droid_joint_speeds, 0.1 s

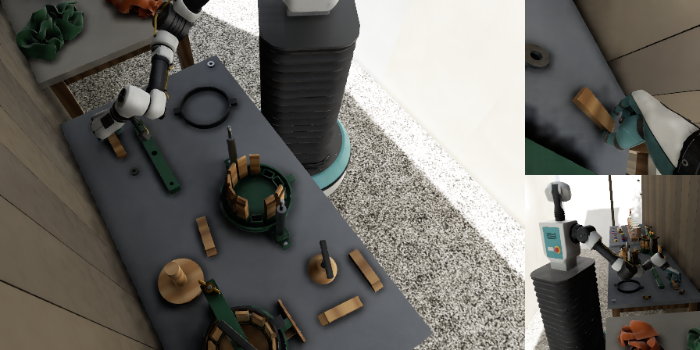R joints 0 50 83 6 -80 53, 327 -660 18, -38 -22 -90, 50 -87 0, 14, tips 15 26 125, 15 67 126, 6 44 74, -10 40 66, -22 39 59. Torso joints 309. Base. Camera 1099 -182 1104, -48 1 -87, 4 100 -1

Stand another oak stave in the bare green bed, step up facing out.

[-0.04, 0.09, 0.12, 0.08, -0.09, 0.03, 0.89, 0.000, 0.000, 0.000, 0.000, 0.000, 0.000, 0.003, 0.005, -0.012, 0.000, 0.000, 0.000, 0.008, 0.000, -0.011, 0.000, 0.000, 0.000, 0.00]
